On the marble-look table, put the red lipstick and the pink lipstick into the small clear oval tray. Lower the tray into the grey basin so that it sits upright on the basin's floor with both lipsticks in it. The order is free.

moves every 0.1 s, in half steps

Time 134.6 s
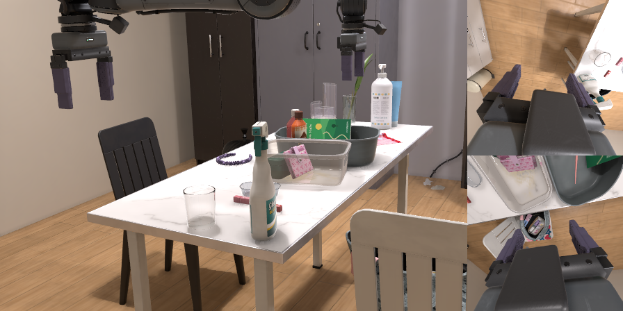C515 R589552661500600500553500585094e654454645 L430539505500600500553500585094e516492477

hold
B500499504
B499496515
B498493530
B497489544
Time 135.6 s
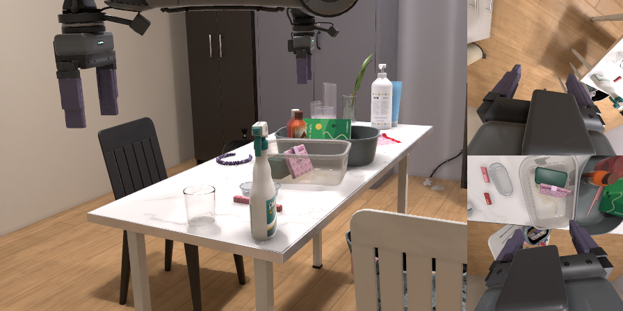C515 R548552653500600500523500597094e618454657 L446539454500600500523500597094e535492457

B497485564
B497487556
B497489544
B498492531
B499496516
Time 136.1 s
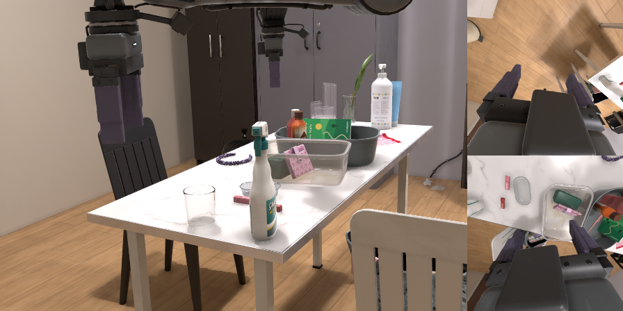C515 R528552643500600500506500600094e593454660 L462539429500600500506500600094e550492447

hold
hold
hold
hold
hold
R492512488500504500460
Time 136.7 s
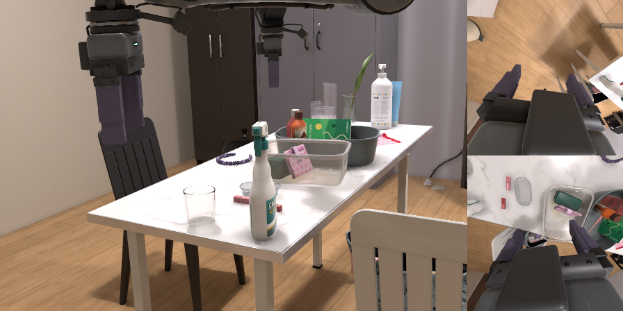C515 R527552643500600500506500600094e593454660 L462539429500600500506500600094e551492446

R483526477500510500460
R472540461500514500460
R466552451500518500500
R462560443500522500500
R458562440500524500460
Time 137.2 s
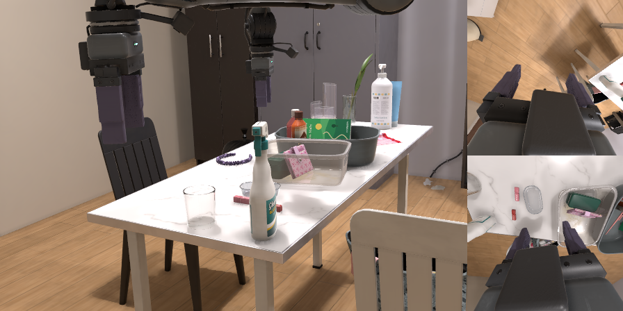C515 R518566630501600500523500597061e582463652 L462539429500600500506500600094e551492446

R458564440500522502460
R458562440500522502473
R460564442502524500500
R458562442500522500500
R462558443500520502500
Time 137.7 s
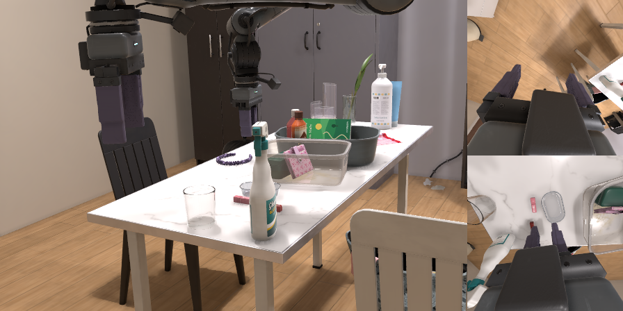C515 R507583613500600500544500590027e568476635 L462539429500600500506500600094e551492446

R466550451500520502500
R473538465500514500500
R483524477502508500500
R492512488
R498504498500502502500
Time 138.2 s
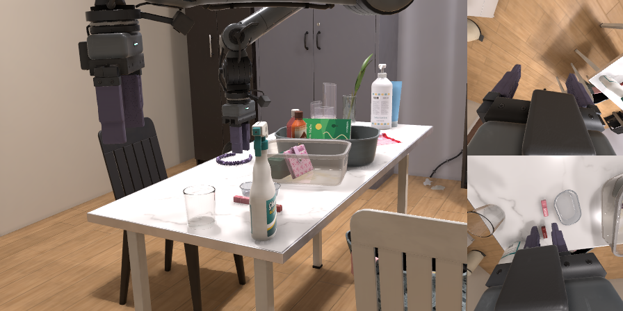C515 R501591606500600500552500585027e562482621 L462539429500600500506500600094e551492446

hold
R500500502500500500500
hold
hold
hold
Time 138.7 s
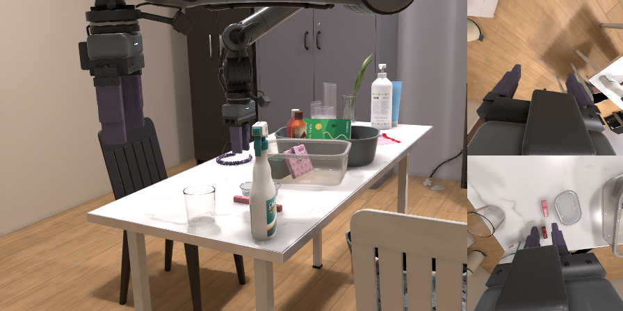C515 R501591606500600500553500585027e562482622 L462539429500600500506500600094e551492446

R500508500e496502502 L500508500e500508500
R500522500e496518502 L500524500e500524500
R502536500e500536500 L500538500e500538500
R502548500e500544496 L502548500e500542500
R500550500e498546492 L500550500e500542500
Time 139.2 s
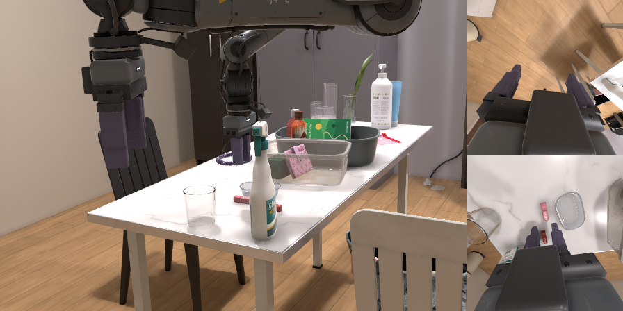C515 R502600606500600500552500585027e561488621 L462549429500600500506500600094e551499446

R500546498e500544494 L500546500e500540500
R500540500e500540500 L500540500e500538500
R500538502e500538500 L500538500e500538500
R498538502e500538500 L500538500e500538500
R500536500e500536502 L500536500e500540500
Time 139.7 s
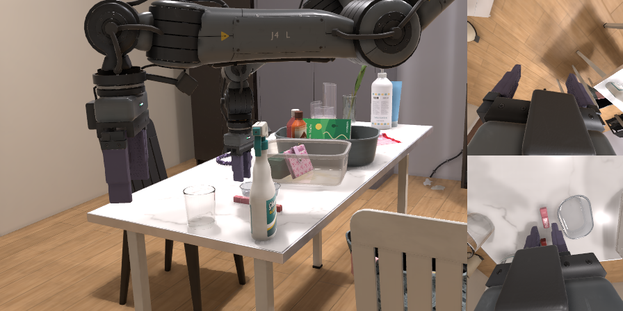C515 R501612606500600500553500585027e561500620 L462560429500600500506500600094e551510446

R500534500e500536506 L500534500e500540500
R500524500e502532510 L500524500e498538500
R500510500 L500510500
hold
hold
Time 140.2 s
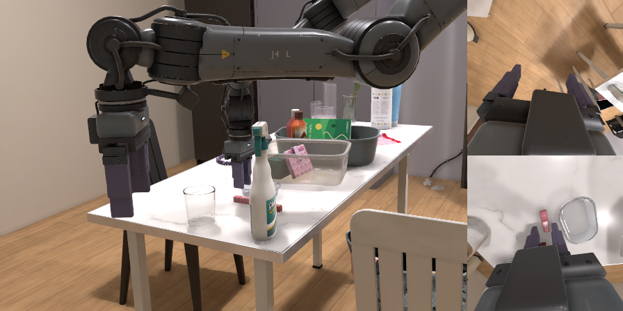C515 R501615606500600500553500585027e561506622 L462564429500600500506500600094e551517446

hold
hold
R500516500
R500530500
R500536498
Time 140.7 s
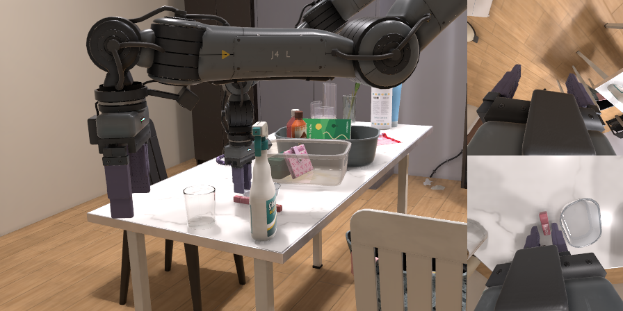C515 R502620606500600500553500585027e561508619 L462564429500600500506500600094e551517446

R500538500
R500534502
R500528500500502500500
R500516500
R500506500500500500500
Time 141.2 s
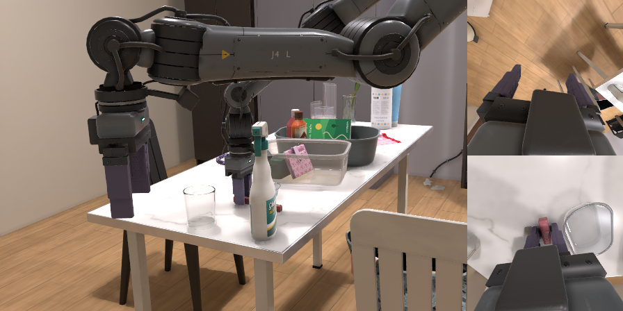C515 R502627606500600500553500585027e559511611 L462564429500600500506500600094e551517446

hold
R500500500500500500485
hold
hold
hold
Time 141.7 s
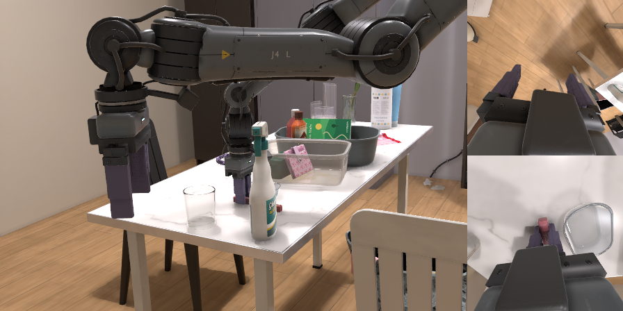C515 R501627606500600500553500585017e559511611 L462564429500600500506500600094e551517446

hold
hold
R500476500500500500494
R500452502
R503444514500508500500
R509450518500520500500
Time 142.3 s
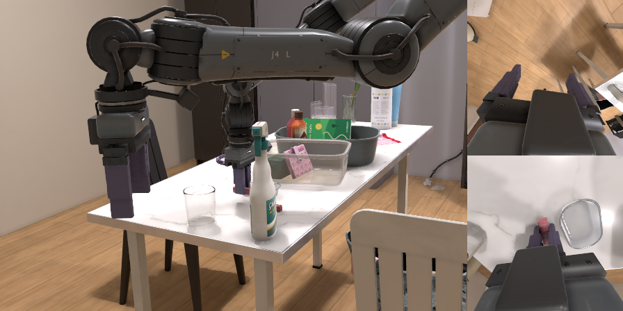C515 R502619607500600500555500583017e562508620 L462564429500600500506500600094e551517446

R513470524500528500500
R515492531500534498500
R517502533498536498500
R517504535500536500500
R515502535500536500500e517498521
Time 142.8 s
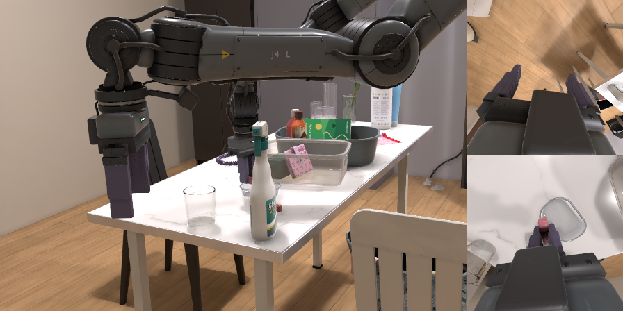C515 R506615616500600500579500562017e567507628 L462564429500600500506500600094e551517446

R515502533500534500500e515496521
R511500526500528500500
R511502518500520500500
R504500510500510500500
R500500504
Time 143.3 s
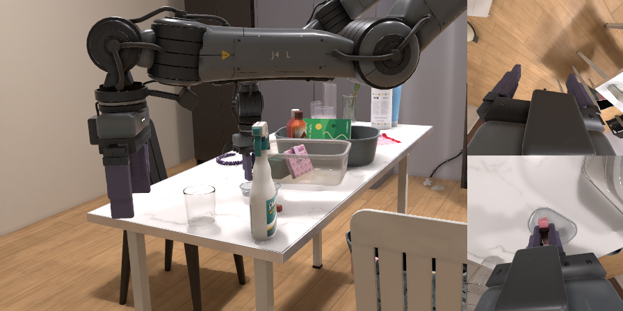C515 R509616622500600500591500542017e570507632 L462564429500600500506500600094e551517446

hold
hold
R502514498
R500528500
R500536498
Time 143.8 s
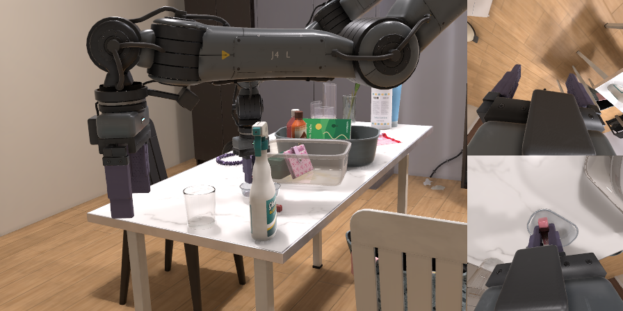C515 R509619622501600500591500542017e570509630 L462564429500600500506500600094e551517446

R500536498
R500534500
R502528500500500502510
R500514498500500502505
R500504502
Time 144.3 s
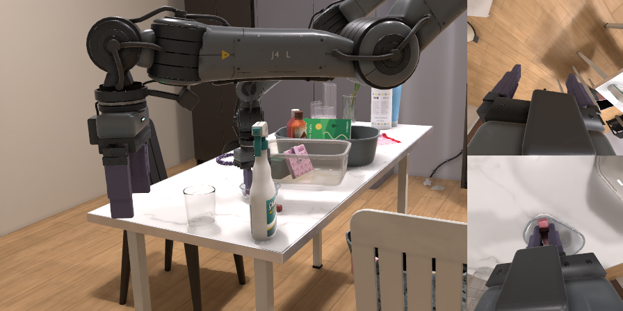C515 R509626622500600500591500543017e568512625 L462564429500600500506500600094e551517446

hold
R500500500
hold
hold
hold
R500482500
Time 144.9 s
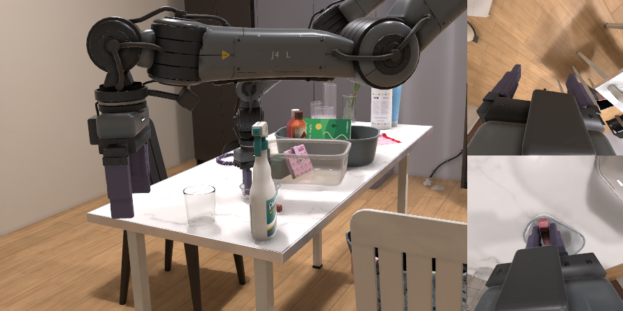C515 R509626622500600500591500542022e568512625 L462564429500600500506500600094e551517446

R500462498
R504452488500492500500
R509454472500484500518
R516472453500478498500
R520492443500472498500
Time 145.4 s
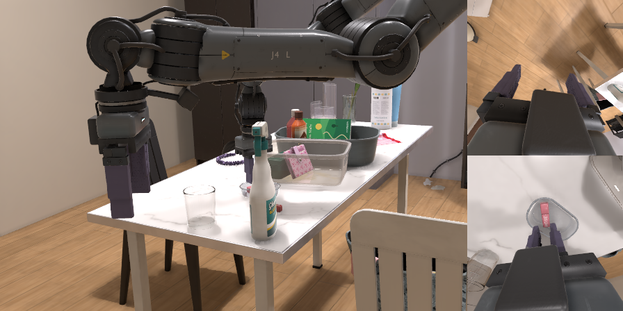C515 R511616616500600500586500552022e572508633 L462564429500600500506500600094e551517446

R522502437500468500500e500498500
R524502437500468500500
R520500439500468500500
R520500439498468500500
R520500441498470500500
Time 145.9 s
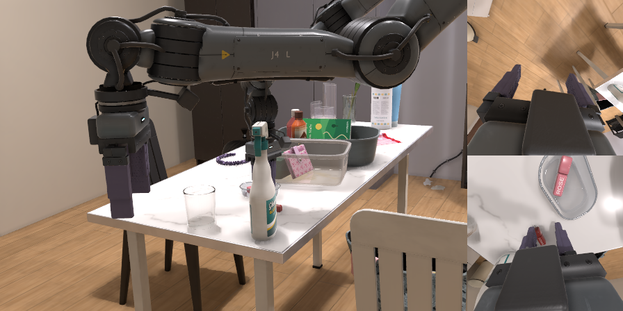C515 R517616599500600500565500576040e572509632 L462564429500600500506500600094e551517446

R518500449500474500500
R515500461500480500500
R509500474500486498500
R505500486
R500500496500498500500
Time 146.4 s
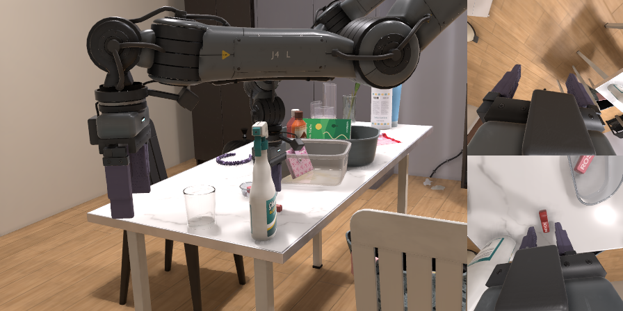C515 R520616589500600500552500585040e571510629 L462564429500600500506500600094e551517446

hold
R500500502
R500502500
R500512500
R500526500
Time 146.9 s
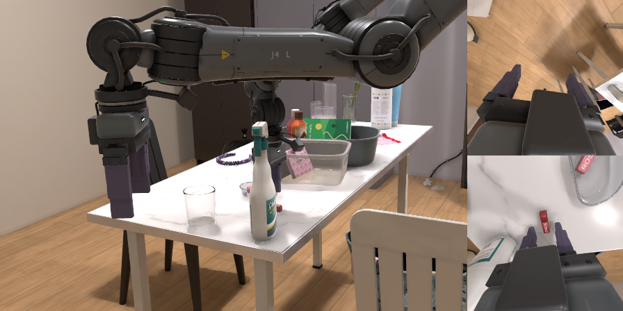C515 R520617589500600500552500586040e571511629 L462564429500600500506500600094e551517446

R500536500
R500538500500502500500
R500532500
R500526500
hold
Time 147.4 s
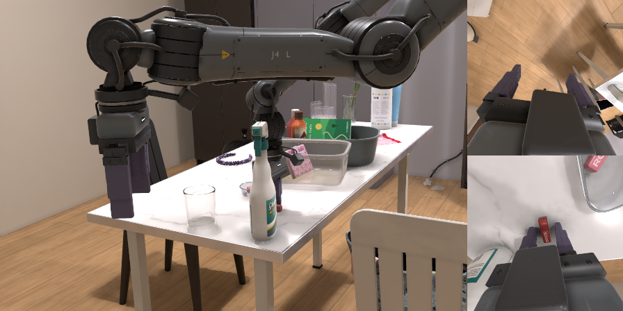C515 R520626589500600500552500585040e570515624 L462564429500600500506500600094e551517446

R500504500
hold
R500500500500500500473
hold
hold
hold
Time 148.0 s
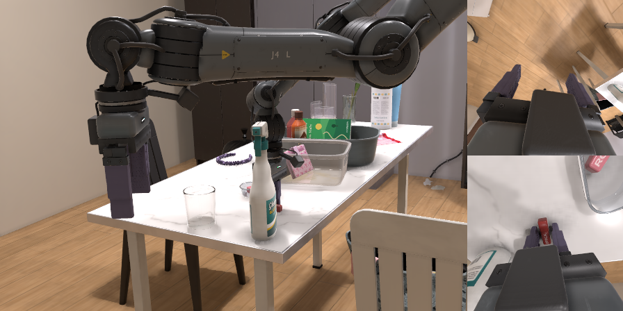C515 R520627589500600500552500585021e570515624 L462564429500600500506500600094e551517446

hold
hold
hold
R500500500500500500494
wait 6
R500480500e496486512
R500460502
R498446510500504500500
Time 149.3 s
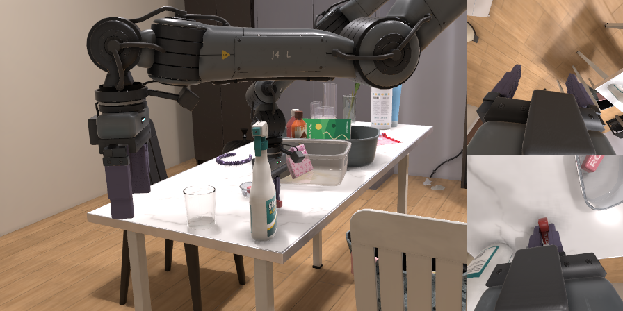C515 R520622589500600500552500585017e570512626 L462564429500600500506500600094e551517446

R499446520500510500500
R499466536500520500500
R498490552500530500500
R500500558500532500500
R498502558500532500500
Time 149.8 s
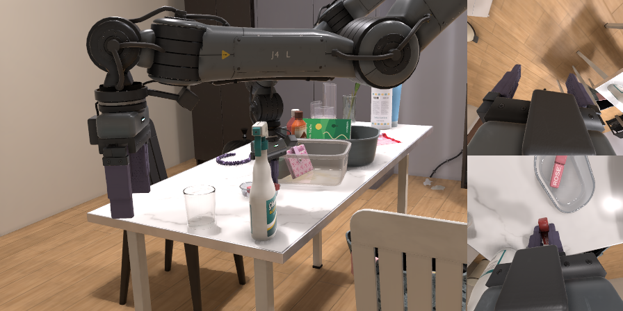C515 R520615600500600500569500572017e574509634 L462564429500600500506500600094e551517446

R498502560500532500500
R498500558500532500500
R500502556500532500500e511492516
R498502550500528500500e507490514
R498500540500520500500
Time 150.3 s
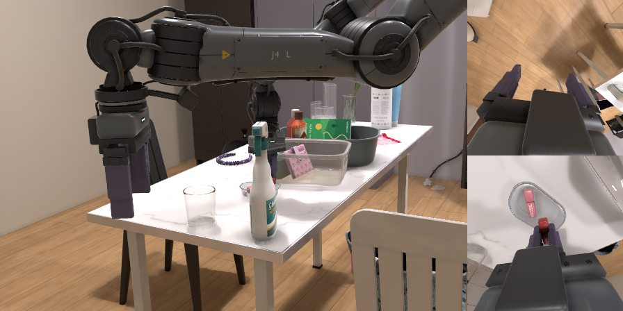C515 R519615616500600500587500548017e578507639 L462564429500600500506500600094e551517446

R499500526500514500500
R500502512500508500500
R500500504
hold
hold
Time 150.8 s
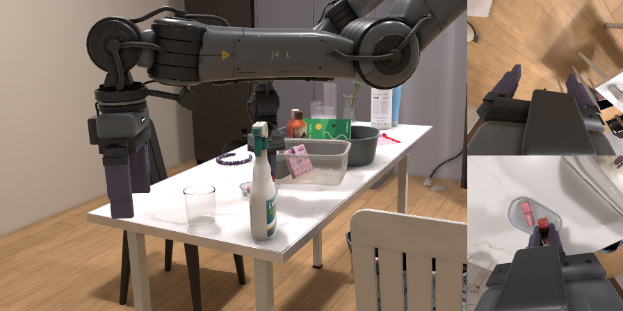C515 R519615620500600500591500542017e579507640 L462564429500600500506500600094e551517446

R500514500
R500530500
R500536498
R498534498
R500532500
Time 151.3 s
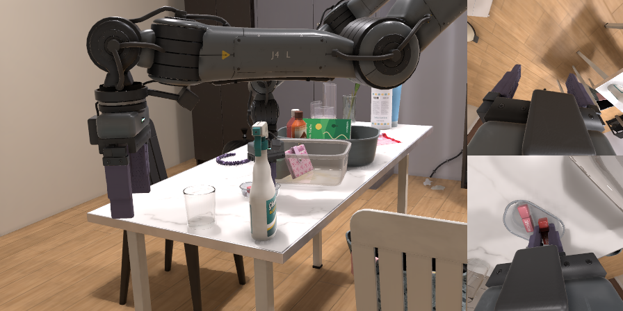C515 R519622619500600500591500542017e577510636 L462564429500600500506500600094e551517446

R500528500500500500510
R500516500500500500505
hold
hold
hold
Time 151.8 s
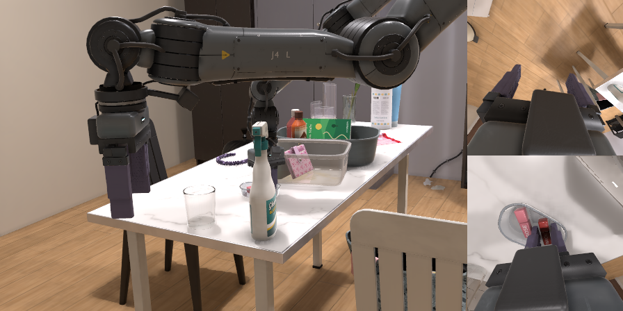C515 R519626619500600500591500542022e577512634 L462564429500600500506500600094e551517446

hold
hold
hold
R500476500
R500454500
R498452502500490500500
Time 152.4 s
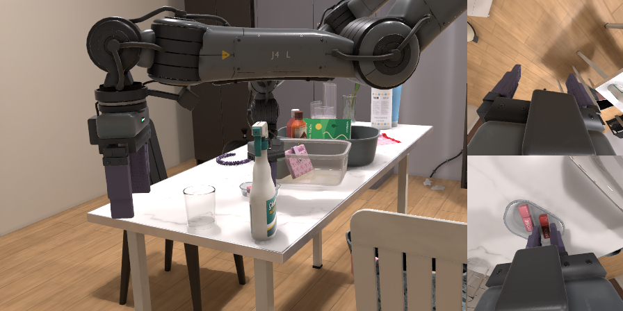C515 R519620620500600500590500543022e578510637 L462564429500600500506500600094e551517446

R496462502500480500540
R494478500500472500540
R492494500500466500540
R494500500500464500540e486490497
R494500500500464500540
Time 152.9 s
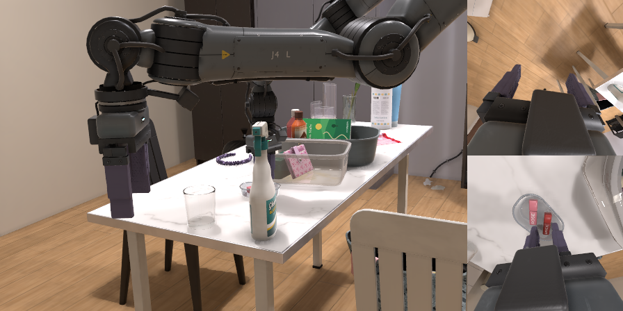C515 R517616620500600500573500568036e577506639 L462564429500600500506500600094e551517446

R492500502500466500540
R492502502500466500540
R492500500500464500537
R492500502500464500500
R492500502500464500500
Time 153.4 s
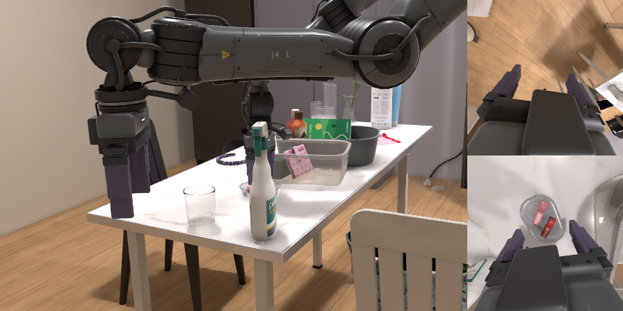C515 R515616620500600500546500589094e574504638 L462564429500600500506500600094e551517446

R494500502500466500500
R494500500500472500500
R496500500500480500500
R498500500500488500500
hold
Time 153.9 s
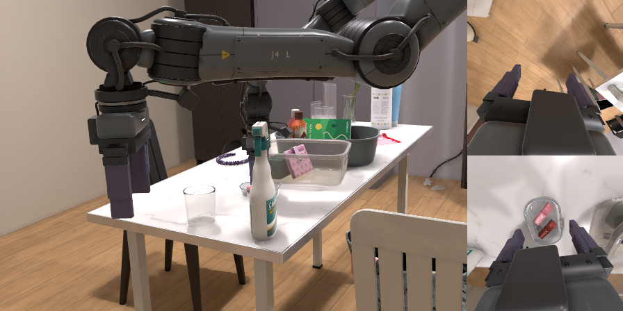C515 R514616621500600500527500596094e572504637 L462564429500600500506500600094e551517446

hold
R500516500
R500532500
R500538498
R500534500
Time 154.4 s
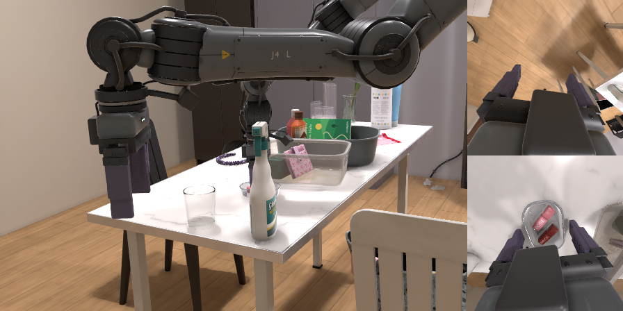C515 R514623620500600500527500596094e571507633 L462564429500600500506500600094e551517446

R500520502
hold
hold
R500498500500500500474
hold
R500500500
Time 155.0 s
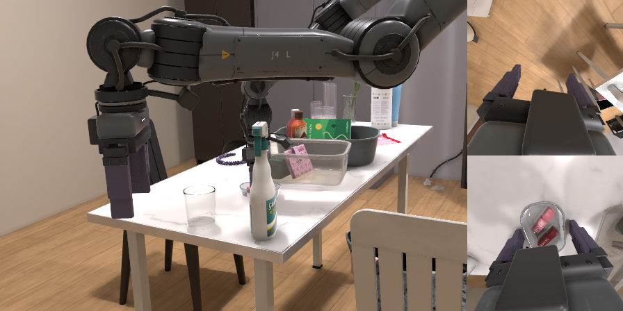C515 R514624621500600500527500596094e571508632 L462564429500600500506500600094e551517446

hold
hold
hold
hold
hold
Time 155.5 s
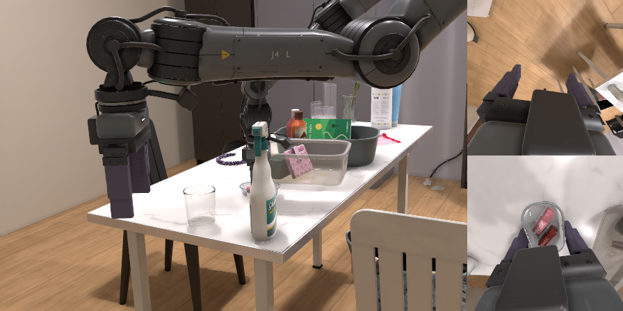C515 R514624621500600500527500596072e571508632 L462564429500600500506500600094e551517446

R500478500500500500494e501482516
R500454500
R498432502
R500420502
R504416502
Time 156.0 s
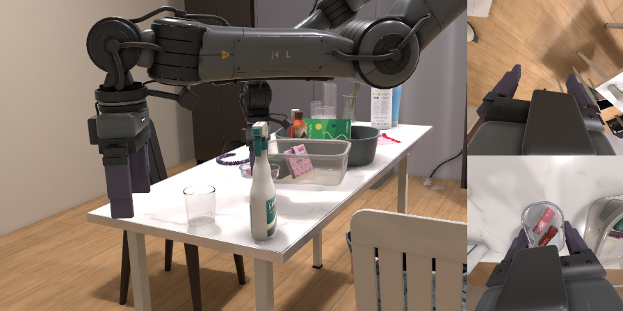C515 R514608621500600500527500596072e573500640 L462564429500600500506500600094e551517446

R510418508
R529430523
R550446540500502498500
R568472555500504498500
R576492561500504500500e570466549
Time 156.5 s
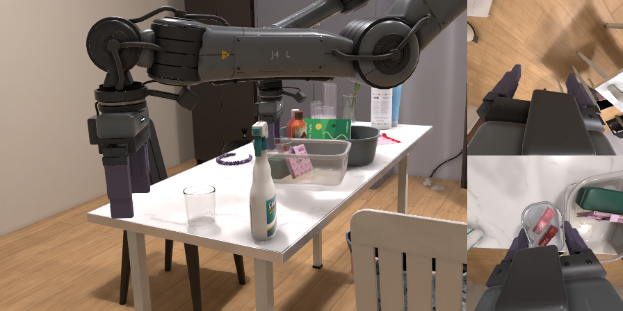C515 R527593631500600500529500596072e585491653 L462564429500600500506500600094e551517446

R578498563500504500500e570464543
R581500565
R579500565498502500500
R581500565498504500500
R579500565500504500500
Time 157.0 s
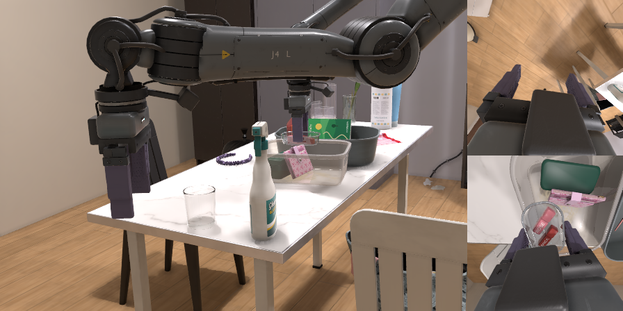C515 R549593649500600500532500595072e605481663 L462564429500600500506500600094e551516446

R575500567500504500500
R569500573500504500500
R565500580500504500500
R557502584500504500500
R549502588500504500500
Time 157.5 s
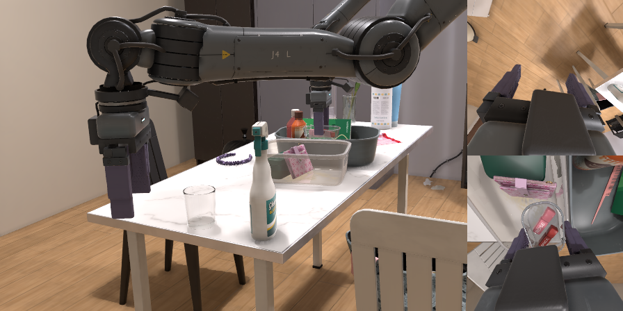C515 R567594670500600499535500594072e618471666 L462564429500600500506500600094e551516446

R542502592
R538502597502504500500
R530502595
R523502587500504500500
R517502567
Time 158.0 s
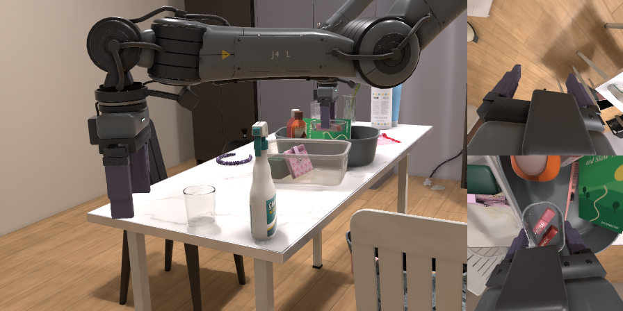C515 R576594696500600499538501592072e620471666 L462564429500600500506500600094e551516446

R514502546
R507502522
R502500506
hold
hold
R500522500
